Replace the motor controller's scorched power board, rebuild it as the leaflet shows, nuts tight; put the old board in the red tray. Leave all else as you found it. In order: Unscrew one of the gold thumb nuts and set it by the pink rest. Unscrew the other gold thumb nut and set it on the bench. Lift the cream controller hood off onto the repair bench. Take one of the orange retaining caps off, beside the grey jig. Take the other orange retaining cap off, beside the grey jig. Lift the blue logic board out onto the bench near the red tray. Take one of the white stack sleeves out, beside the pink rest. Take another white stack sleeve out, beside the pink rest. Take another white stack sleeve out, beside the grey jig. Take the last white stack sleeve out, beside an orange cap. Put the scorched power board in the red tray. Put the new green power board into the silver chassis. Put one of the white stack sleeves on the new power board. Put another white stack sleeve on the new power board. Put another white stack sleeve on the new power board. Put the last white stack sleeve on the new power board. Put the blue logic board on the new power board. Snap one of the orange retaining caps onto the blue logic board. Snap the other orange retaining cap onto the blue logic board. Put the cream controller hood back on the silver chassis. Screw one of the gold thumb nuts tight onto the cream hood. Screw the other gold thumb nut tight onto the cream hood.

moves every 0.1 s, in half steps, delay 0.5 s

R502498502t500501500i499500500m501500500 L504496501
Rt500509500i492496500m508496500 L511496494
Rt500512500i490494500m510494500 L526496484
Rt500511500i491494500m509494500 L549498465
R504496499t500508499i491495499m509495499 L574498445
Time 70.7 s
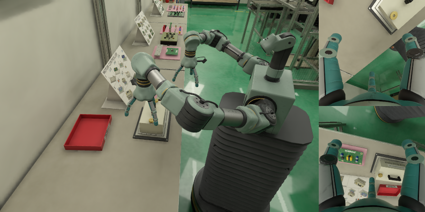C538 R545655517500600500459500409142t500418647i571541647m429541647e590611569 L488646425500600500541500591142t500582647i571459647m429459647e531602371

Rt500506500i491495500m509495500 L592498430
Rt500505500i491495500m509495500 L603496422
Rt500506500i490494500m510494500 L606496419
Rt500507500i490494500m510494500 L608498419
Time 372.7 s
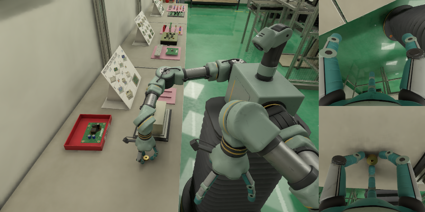C538 R488704409500600500553500585037t500474647i523513647m477513647e511628474 L546630329500600500495500600142t500582647i571459647m429459647e596601290

Rt500522488i473484481m527484482
R503490504i473484481m527485482
R503476504i473484481m527487483
R503458504500494502500
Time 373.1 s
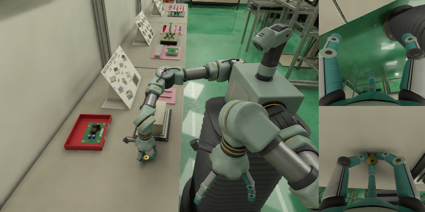C538 R488704409500600500553500585024t500481647i518510647m482510647e511628474 L546630329500600500495500600142t500582647i571459647m429459647e596601290

R503444504500486500500
R504436510500474500500i472485481
R505434519500462500500
R506440534500456500500
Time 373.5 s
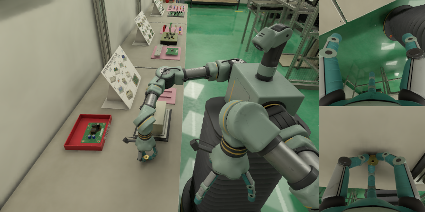C538 R488704409500600500553500585020t500484645i517509646m483508645e511628474 L546630329500600500495500600142t500582647i571459647m429459647e596601290

R508448545500452500500
R507456556500454500500
R510462559500452500500
R508468561500452500500
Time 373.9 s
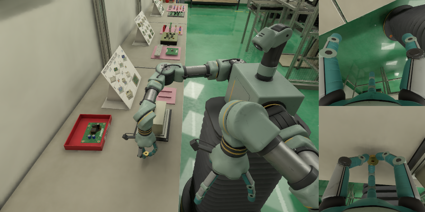C538 R488696409500600500547500588020t500484645i517509646m484508645e511623475 L546630329500600500495500600142t500582647i571459647m429459647e596601290

R508468561500452500500m527488483
R508470561500454500500
R508468561500454500500
R511468563502454500500
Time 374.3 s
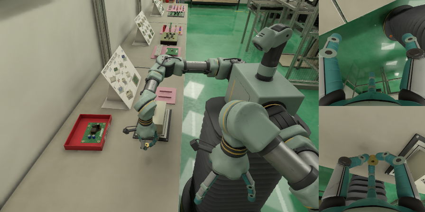C538 R489687416500600500522501597020t500484645i517509646m484508645e511615482 L546630329500600500495500600142t500582647i571459647m429459647e596601290

R511468563502452500500
R511468563502452500500
R508468561500452500500
R508468561500452500500i471486481m527489484
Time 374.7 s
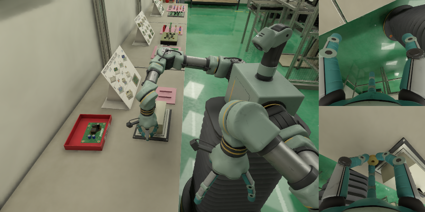C538 R490682426499600499494501600020t500485645i517509646m484509645e511610492 L546630329500600500495500600142t500582647i571459647m429459647e596601290

R509468563500454500500
R509476563500454500500
R511490563500454500500
R509508551500458498500
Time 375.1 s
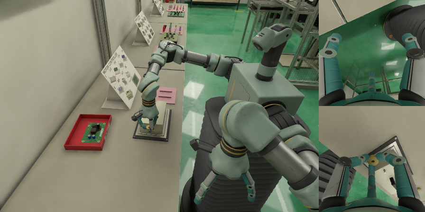C538 R491677436499600500467500594020t500485645i517509646m484509645e514604502 L546630329500600500495500600142t500582647i571459647m429459647e596601290

R506526536502468498500
R503530520502456500500i472485481m528488482
R504522510502424500500
R503508504500390500500
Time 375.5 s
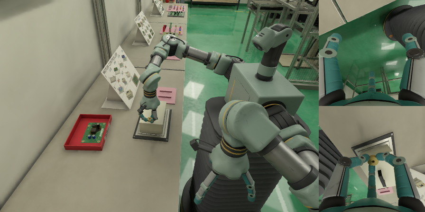C538 R492673446499600500443500582020t500485645i517510646m484509645e517600512 L546630329500600500495500600142t500582647i571459647m429459647e596601290

R502498502500370500500
R502496502500364500500
R502496502498362500500
R502498502500386500500m528489482
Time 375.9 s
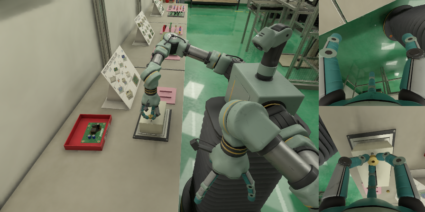C538 R493676453500600500425500567020t500485645i517510646m484510645e519601517 L546630329500600500495500600142t500582647i571459647m429459647e596601290

R502498502500428500500
hold
hold
hold
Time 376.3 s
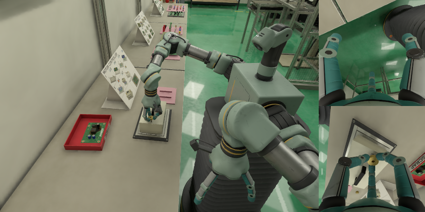C538 R493677453500600500400500505020t500485645i517510646m484510645e519599517 L546630329500600500495500600142t500582647i571459647m429459647e596601290

hold
R503500504
R505502505
R507506505
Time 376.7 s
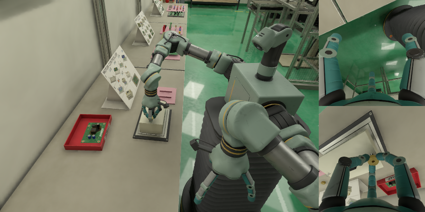C538 R493677453500600500411500455020t500485645i517510646m484510645e519598516 L546630329500600500495500600142t500582647i571459647m429459647e596601290

R505508505
R505510503i471486481
R502512502
R502512502
R502512502
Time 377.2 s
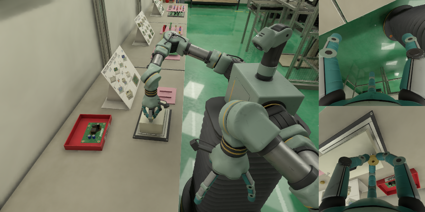C538 R493677454500600500411500455020t500485645i517510646m484510645e519598516 L546630329500600500495500600142t500582647i571459647m429459647e596601290

R502508502
R502504502
hold
R502502502498500500500
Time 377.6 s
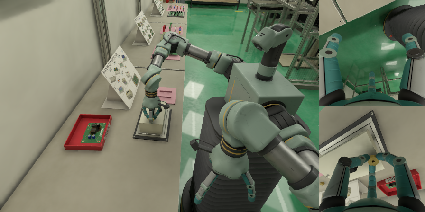C538 R494680454500600500411500455020t500485645i517510646m484510645e519599517 L546630329500600500495500600142t500582647i571459647m429459647e596601290

hold
hold
R502502502500544500500
R502502502500588500500
R502502502500622500500t501518490i471487481m528489483
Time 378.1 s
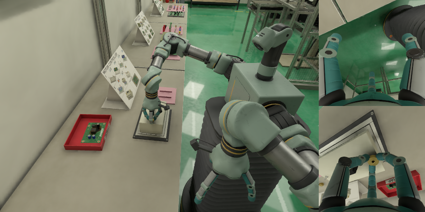C538 R494681454500600500411500455020t500485645i517510646m484510645e519600516 L546630329500600500495500600142t500582647i571459647m429459647e596601290

R500502502500632500500
R500502502500636498500
R501502504500638498500
R499502506500638500500
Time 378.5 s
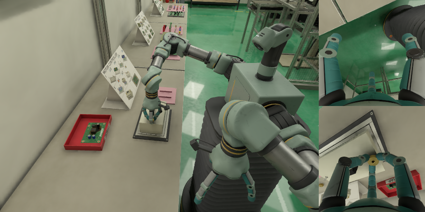C538 R494681454500600499409499459020t500485645i517510646m484510645e519601517 L546630329500600500495500600142t500582647i571459647m429459647e596601290

R499502506500638500500
R501502506500636500500
R501502508500638500500t501518490i469488481
R501502508500638500500
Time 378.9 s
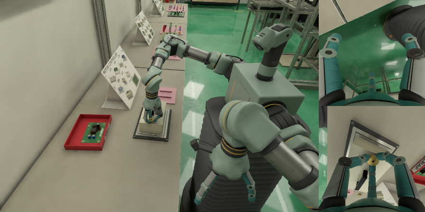C538 R494681453500600500404500529020t500485645i518510646m485510645e518603517 L546630329500600500495500600142t500582647i571459647m429459647e596601290

R502502510500638498500
R504500510500638498500
R504502510500638498500
R506502509500638500500
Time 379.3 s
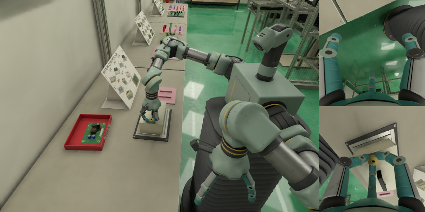C538 R494681453500600500453500588020t500485645i518509646m485510645e518606518 L546630329500600500494500600142t500582647i571459647m429459647e596601290

R506502509500638498500t501519490i468489480m526489484
R508500509500636498500e496540501
R508500509500636498500e496542501
R509502507500638498500e498536502
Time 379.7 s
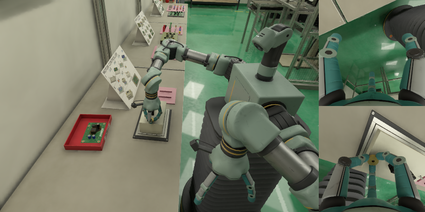C538 R493681453499600499529501596020t500484645i518509646m485510645e518610519 L546631329500600500495500600142t500582647i571459647m429459647e596601290

R509502507500638498500e498532498
R509502505500638498500t501519489i469487479m528491483
R509500505499636496500
R509500505500636498500
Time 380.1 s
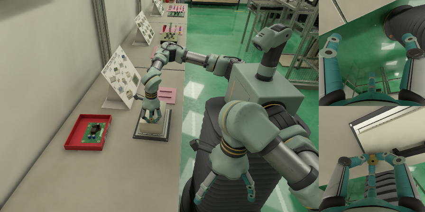C538 R493681453499600499588501547020t500484646i517509646m484509645e517614520 L545630329500600500495500600142t500582647i571459647m429459647e596601290

R509500503500636498500t501519490i471487481m529491483
R509500503500636498500
R508500501500638498500
R506500501498638498500
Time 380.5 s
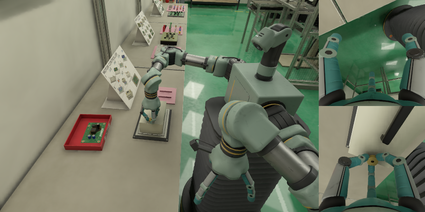C538 R493681454499600499595501470020t500484646i516510645m483508646e517620521 L546631329500600500495500600142t500582647i571459647m429459647e596601290

R506500501500630498500
R506500499500592498500t501518490m530492482
R504500499500550500500
hold
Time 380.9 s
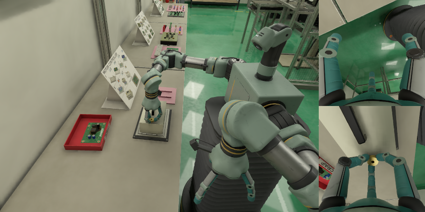C538 R493681454499600500546500411020t500485645i516511645m483509646e517625521 L545630329500600500495500600142t500582647i571459647m429459647e596601290

hold
hold
R500498498t501513493i478490487m523493487
R497496496500498498500t500505498i492496497m508498497
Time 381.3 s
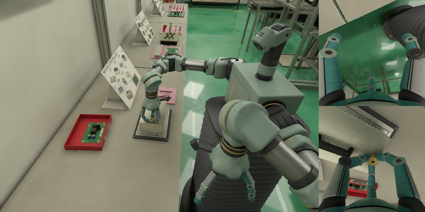C538 R494681454500600500475500403020t500485645i516511645m483509646e517631520 L546630329500600500495500600142t500582647i571459647m429459647e596601290

Rt500499500i500501500m499500500
R499496496500490500500t500499500i501501500m498501500
R500498498500454502500t500498499i502502500m497502500
R500498500500412502500t500498499i503503500m497503500
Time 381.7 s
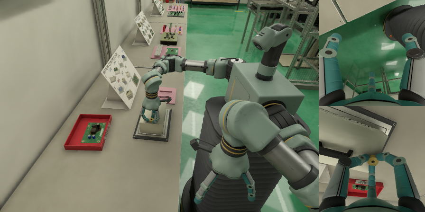C538 R494681454499600500468500405020t500485645i516510645m483510646e517631520 L546630329500600500495500600142t500582647i571459647m429459647e596601290

R500498502500380500500t500493499i505503500m496503500
R500496502500368500500t500493500i503502500
R502496502500364500500t500494501m498502501
R502496502500364500500t500498501
